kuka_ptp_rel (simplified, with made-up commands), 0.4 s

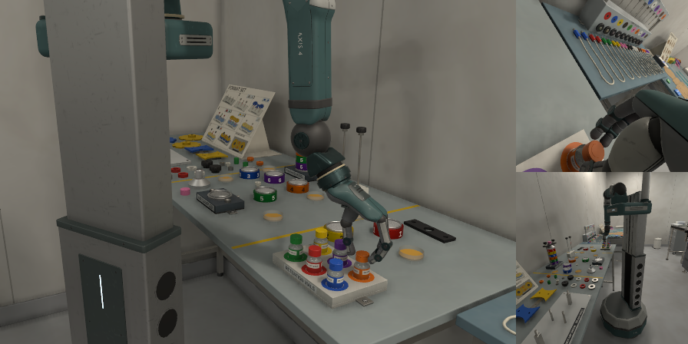R joints 95 78 98 -33 0, 28 -513 73, 0 0 -100, -9 -100 0, 28, tips 15 24 125, 24 67 126, 7 68 126. Torso joints 968. Base. Camera -742 -731 444, 83 48 -27, 51 -86 1

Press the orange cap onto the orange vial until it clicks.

PTP_REL {A1 0.11, A2 -2.03, A3 1.47, A4 0.55, A5 -0.09}
GRIP(28.8)
SET_thumb({thumb_x 0.0, thumb_y 1.7, thumb_z -0.1})
SET_index({index_x -0.1, index_y 1.4, index_z -0.1})
